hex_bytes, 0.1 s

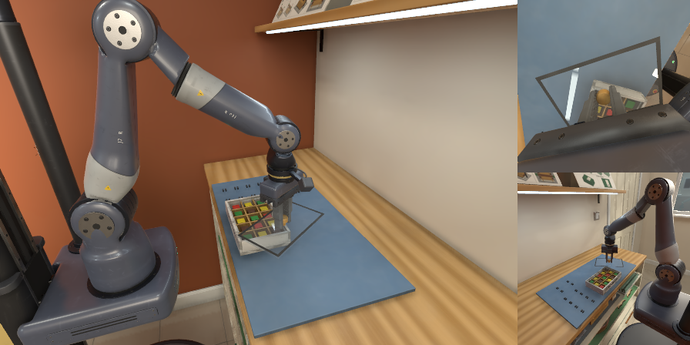R 39 408 594, 0 100 2, -66 1 -75, 23. Base. Camera 509, -2 42 91, 100 5 0

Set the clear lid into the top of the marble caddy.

7927DE8048007F5729E21800800800
